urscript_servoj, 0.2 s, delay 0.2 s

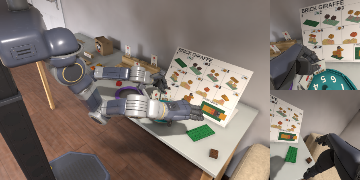R joints -1 24 72 121 28 -87 -37, 399 -470 198, 49 -4 -87, 77 -45 45, 96, tips 15 -12 123, 21 106 124, 4 106 125, -13 107 122, -28 104 102. L joints -52 51 -6 48 -44 -74 100, 558 -220 118, 38 -29 -88, -82 -54 -18, 0, tips 15 -40 125, 23 -55 126, 5 -53 126, -10 -43 56, -22 -42 51. Torso joints 552. Camera -80 -779 710, 50 64 -58, 79 -61 1
servoj([-0.0222, 0.4223, 1.2501, 2.1140, 0.4889, -1.5252, -0.6371]) # right
rq_move(0) # right
set_thumb([0.015, -0.012, 0.123]) # right
set_index([0.021, 0.106, 0.124]) # right
set_middle([0.004, 0.106, 0.125]) # right
set_ring([-0.013, 0.107, 0.122]) # right
set_little([-0.028, 0.104, 0.102]) # right
servoj([-0.9084, 0.8849, -0.1033, 0.8440, -0.7640, -1.2948, 1.7405]) # left
rq_move(255) # left
set_thumb([0.015, -0.040, 0.125]) # left
set_index([0.023, -0.055, 0.126]) # left
set_middle([0.005, -0.053, 0.126]) # left
set_ring([-0.010, -0.043, 0.056]) # left
set_little([-0.022, -0.042, 0.051]) # left
set_torso([0.552])

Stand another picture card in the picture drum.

servoj([-0.9114, 0.9102, -0.0977, 0.8800, -0.7607, -1.3507, 1.7055]) # left
rq_move(218) # left
set_thumb([0.015, -0.030, 0.125]) # left
set_index([0.023, -0.064, 0.125]) # left
set_middle([0.005, -0.063, 0.125]) # left
set_ring([-0.010, -0.042, 0.058]) # left
set_little([-0.021, -0.041, 0.052]) # left
